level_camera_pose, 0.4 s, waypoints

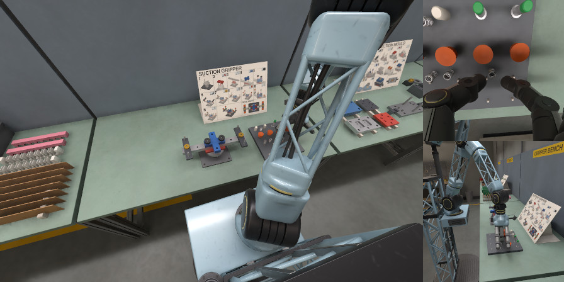R 405 683 553, 5 100 1, 98 -5 17, 22, tips 0 -23 176, 30 125 156, 0 22 178, -30 125 157. Base. Head -17 54. Camera 755, 0 81 59, 100 0 0
R601671388505600501598495517022t500500500i500500500m500500500r500500500 B500500500 E500500

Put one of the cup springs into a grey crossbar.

R601678388505600502598495518011t500506500m500495500
